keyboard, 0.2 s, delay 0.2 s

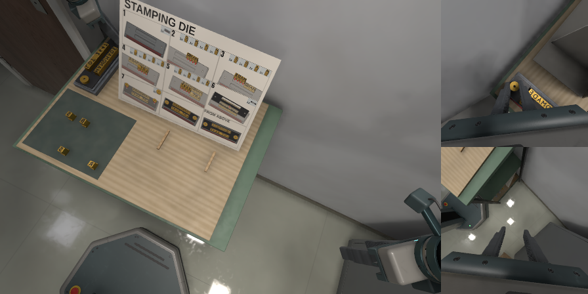R 344 512 -33, -1 100 1, 98 0 18, 50. L -280 659 616, 27 96 12, 42 0 -91, 23. Base. Camera 717, 10 94 34, 99 -10 0

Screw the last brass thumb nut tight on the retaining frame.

L> a1 q17 z10
